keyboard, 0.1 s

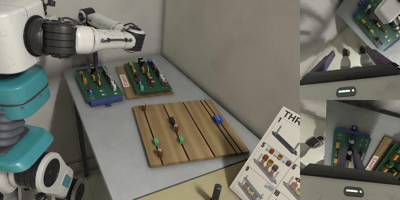R -262 583 1179, 0 100 0, 88 0 47, 23. L -434 466 1077, 0 100 0, 97 0 -23, 128. Base. Camera 643, 2 54 84, 100 -3 0

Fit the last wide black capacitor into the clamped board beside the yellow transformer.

R> x23
